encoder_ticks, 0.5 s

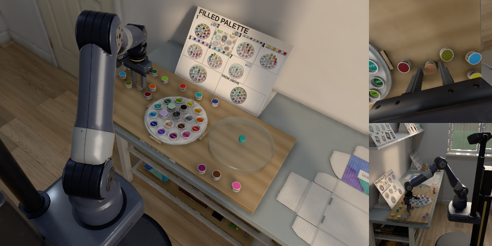R joints -27 43 75 0 62 27, 513 235 54, 0 0 -100, 0 100 0, 38. Torso joints 418. Base. Camera -134 -400 867, 55 34 -76, 58 -81 6
1737,2534,2902,2049,2753,2359,38,418,0,0,2048

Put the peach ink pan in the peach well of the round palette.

1738,2545,2907,2049,2737,2359,38,418,0,0,2048
